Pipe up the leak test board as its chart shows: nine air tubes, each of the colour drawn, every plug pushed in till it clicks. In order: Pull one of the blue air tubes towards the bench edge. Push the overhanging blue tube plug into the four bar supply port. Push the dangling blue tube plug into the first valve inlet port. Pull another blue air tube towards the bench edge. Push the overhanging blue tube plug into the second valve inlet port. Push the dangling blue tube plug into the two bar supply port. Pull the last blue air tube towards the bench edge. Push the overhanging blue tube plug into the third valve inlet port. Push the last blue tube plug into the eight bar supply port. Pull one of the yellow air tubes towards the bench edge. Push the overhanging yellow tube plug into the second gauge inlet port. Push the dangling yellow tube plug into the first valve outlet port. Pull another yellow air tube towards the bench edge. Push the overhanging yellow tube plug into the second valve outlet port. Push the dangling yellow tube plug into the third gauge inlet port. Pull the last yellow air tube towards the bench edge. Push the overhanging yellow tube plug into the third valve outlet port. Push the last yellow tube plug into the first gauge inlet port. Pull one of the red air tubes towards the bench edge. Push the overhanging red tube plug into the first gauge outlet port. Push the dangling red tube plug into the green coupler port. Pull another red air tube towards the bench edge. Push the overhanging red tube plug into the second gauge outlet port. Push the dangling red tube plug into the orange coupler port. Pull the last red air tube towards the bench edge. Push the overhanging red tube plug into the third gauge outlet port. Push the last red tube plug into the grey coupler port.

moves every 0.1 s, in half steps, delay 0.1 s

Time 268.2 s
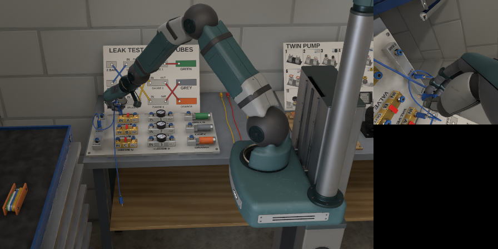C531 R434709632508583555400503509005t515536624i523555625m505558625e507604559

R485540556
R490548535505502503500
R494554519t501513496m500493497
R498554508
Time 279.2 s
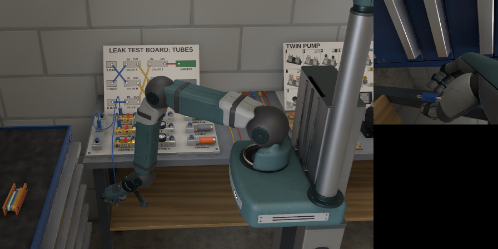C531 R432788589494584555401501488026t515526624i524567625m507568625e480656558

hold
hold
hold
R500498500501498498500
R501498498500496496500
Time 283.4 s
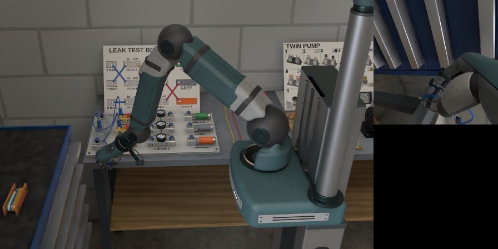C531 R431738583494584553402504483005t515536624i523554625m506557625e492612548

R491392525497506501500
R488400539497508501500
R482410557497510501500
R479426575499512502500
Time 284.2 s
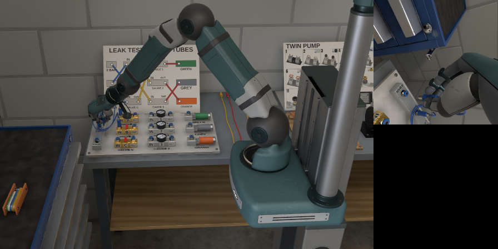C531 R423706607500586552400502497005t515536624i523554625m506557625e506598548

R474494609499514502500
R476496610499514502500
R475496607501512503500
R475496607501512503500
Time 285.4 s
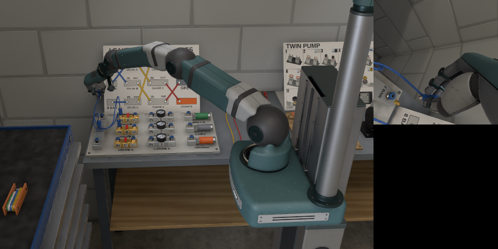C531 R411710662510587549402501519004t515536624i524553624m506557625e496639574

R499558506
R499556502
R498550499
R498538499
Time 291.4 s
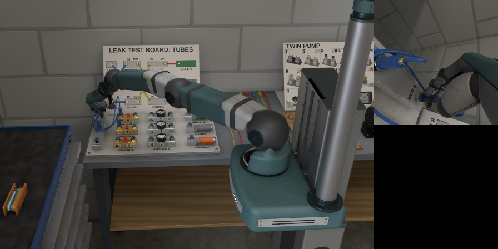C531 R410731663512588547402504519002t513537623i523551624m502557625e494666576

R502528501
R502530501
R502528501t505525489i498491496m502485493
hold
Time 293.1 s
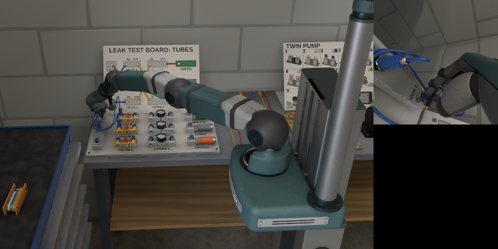C531 R410732664512588547402504519002t516538623i523551624m507558626e494666576

hold
hold
R499502502t501518493i498494497m498489495
Rt500505498i499498499m499497498
Rt500499500i500501500m500501500
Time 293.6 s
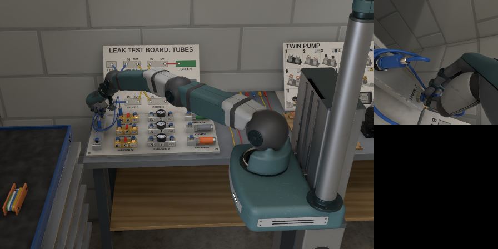C531 R410732663512588547402504519002t516538623i523552624m506558626e494665576

Rt500497500i500504500m501503500
Rt500495500i501507501m501506500
Rt500494500i501510501m500505499
Rt499494500i500509501m500503499
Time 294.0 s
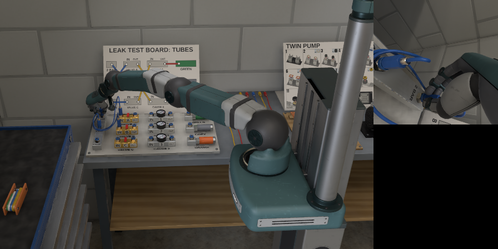C531 R410732664512588547402503519011t516533624i524557624m507562626e494665576

Rt499498501i500505501m499500500
hold
hold
Rt500501500
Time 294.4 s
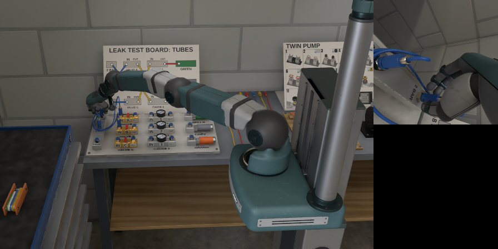C531 R410732664512587547402503519019t515530624i524563625m506564626e494665576

hold
hold
R499494493498500499500t500496500i500504500m500504500
R501486487498498499500
R500468484500498500500
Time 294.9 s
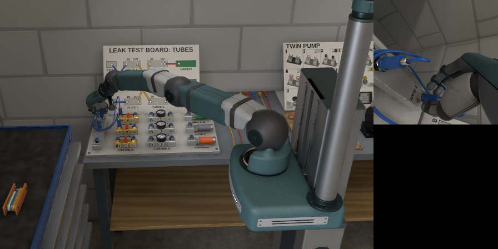C531 R410731663512588546402504519021t515529624i524565625m506565626e494664576

R502454483
R510444482
R523440483
R545430481498502499500
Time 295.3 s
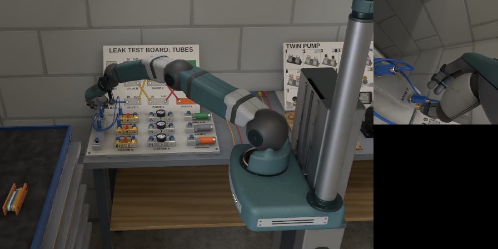C531 R411722659512588547402504518026t515527624i524567625m506567626e494649575

R564422478495506497500
R578428475487512495500
R586444472478518490500
R588462473472522489500
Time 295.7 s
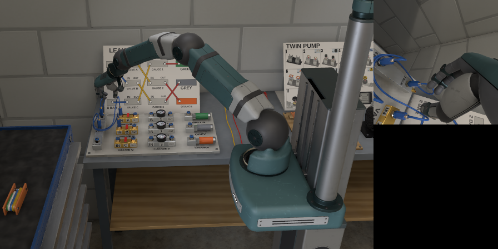C531 R425708654516590542403506523026t515527624i524567625m506567626e501626571

R585472474468524487500
R583480475469524485500
R580482476469524485500
R580484476471524486500
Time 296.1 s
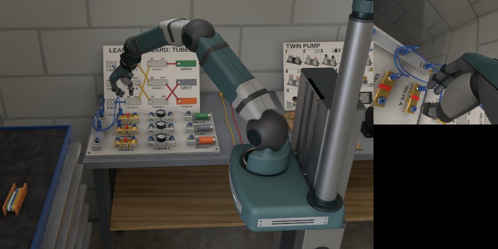C531 R442702648528594519409520536026t515527624i524567625m506567626e508615569

R579484477471526486500
R579484477472526485500
R579484477472526485500
R579484477472528485500
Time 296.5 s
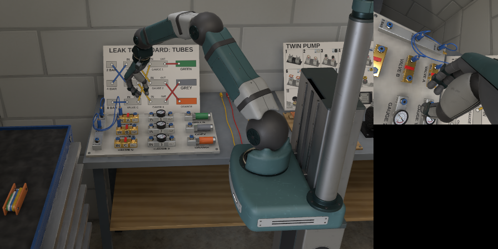C531 R460699641539592492420538547026t515527624i524567625m506567626e515609568

R577486476472528485500
R576486478474528485500
R571486480475526486500
R559490485479522488500
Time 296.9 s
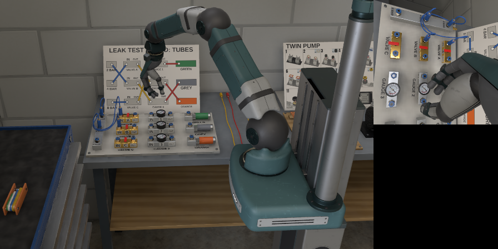C531 R474696636544585472432552552026t515527624i524567625m506567626e519607569

R543494487484516491500
R522496494491508495500
hold
R500500500
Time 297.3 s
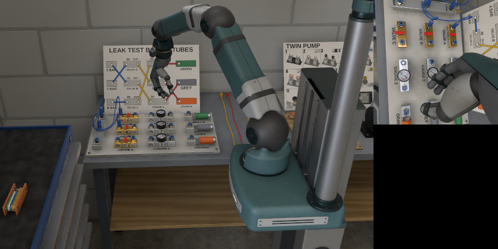C531 R481694633545580460440560553026t515527624i524567625m506567626e522606570

hold
hold
B495500500
B487500500
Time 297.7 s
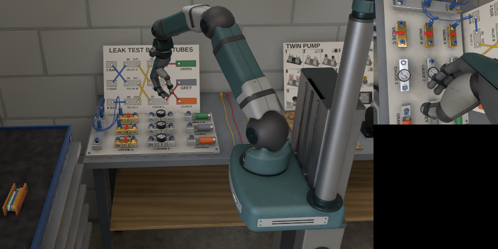C531 R481694633545580460440560553026t515527624i524567625m506567626e522606570

B476500500
B466500500
B457500500
B449500499
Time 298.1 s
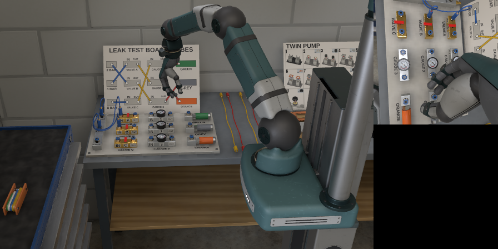C531 R492694634545580460440560553026t515527624i524567625m506567626e530606571

B442500499
B436500499
B431500500
B428500500
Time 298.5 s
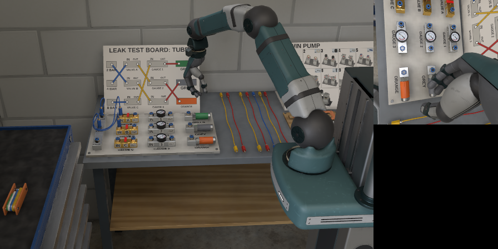C531 R520694636545580460441560553026t515527624i524567625m506567626e560606573

B427500500
B427500499
B428500499
B431500499
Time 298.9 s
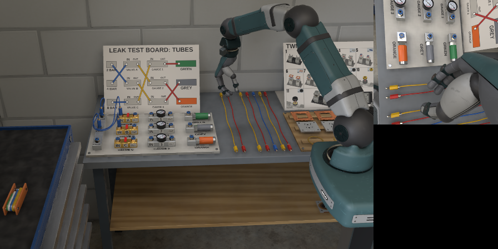C531 R550694638545580460441560553026t515527624i524567625m506567626e590606575

B435500500
B441500500
B448500500
B456500499
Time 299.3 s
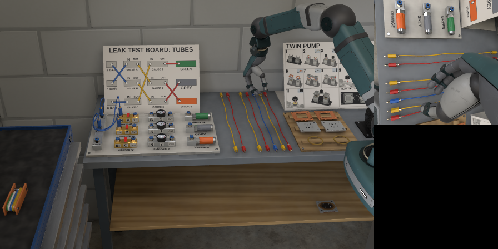C531 R573694639545580460440560553026t515527624i524567625m506567626e610606576

B465500499
B474500500
B484500500
hold
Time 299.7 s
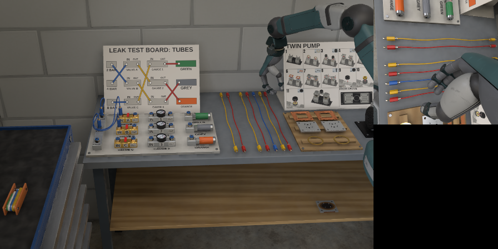C531 R586694640545580460441560553026t515527624i524567625m506567626e625606577

hold
hold
hold
hold
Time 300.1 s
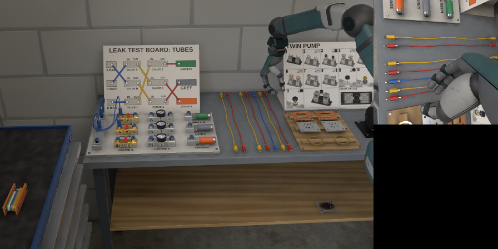C531 R587694640545580460441560553026t515527624i524567625m506567626e627606577

hold
R500522500
R503546499
R503578499
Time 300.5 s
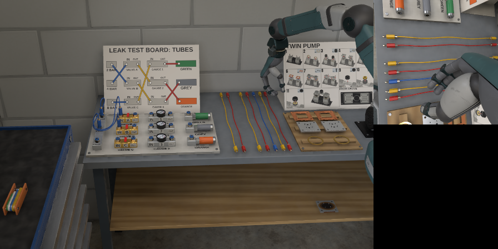C531 R587697640545580460441560553026t515527624i524567625m506567626e626606577

R503600499
R503614499
R504614500
R504612500
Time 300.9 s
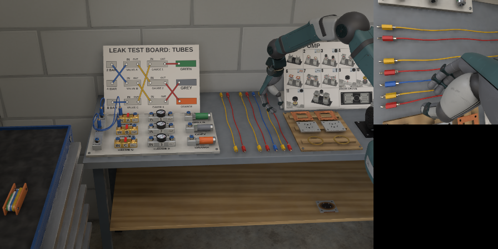C531 R587720640545580459441561553026t515527624i524567625m506567626e623616584

R505606498
R504586497
R501560498
R500540500
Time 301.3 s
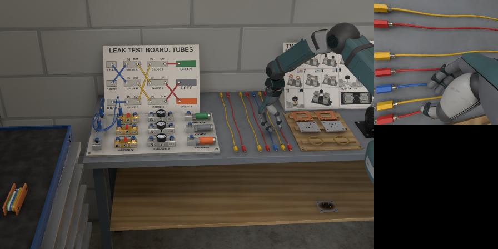C531 R588737640545580459441561553026t515527624i524567625m506567626e621624588

R499532497
R502518485
R502508467
R504504447
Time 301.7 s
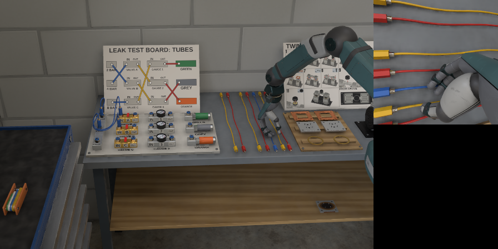C531 R588742638544580460440560554024t515527624i524566625m506566625e620625588

R503504437
R504504431i500502500m501502500
R505504429m501503500
R506504430
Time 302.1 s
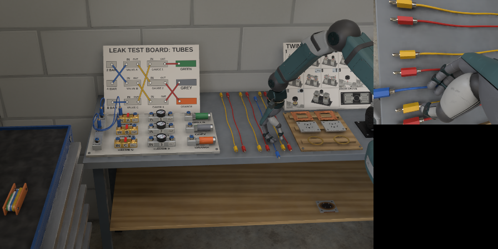C531 R589742627544581461440559554024t515527624i523566625m506566625e619620584

R505504432i501503501
R503504440
R504500452m501503501
R503486470
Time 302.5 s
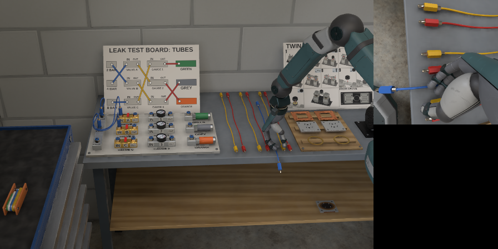C531 R589742615544581461440559554025t515527624i524567625m506567625e618614579

R502468485
R498456492504494502500
R494454490508488507500i500499500m499499500
R492468482513480509500m499498500
